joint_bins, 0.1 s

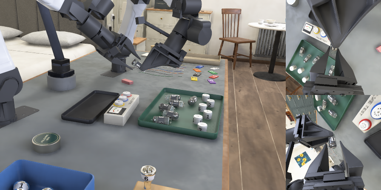R joints 64 -13 134 9 96 -82, 283 15 129, 43 64 -64, -40 -50 -77, 38. L joints 28 27 84 74 55 51, 310 29 115, -33 -47 -82, -48 83 -28, 21. Camera 695 -771 344, -40 85 -34, 90 44 4

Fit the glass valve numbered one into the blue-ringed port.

128 131 128 125 128 128 128 128 128 128 128 128 128 36
